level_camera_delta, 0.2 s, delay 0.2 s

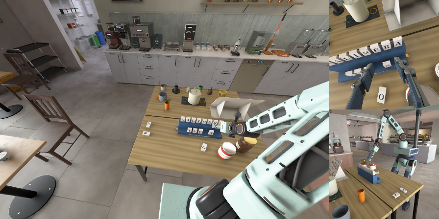R 379 625 451, 5 78 62, 99 4 -14, 56. Base. Camera 822, 0 71 70, 100 0 0

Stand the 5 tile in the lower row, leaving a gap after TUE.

done
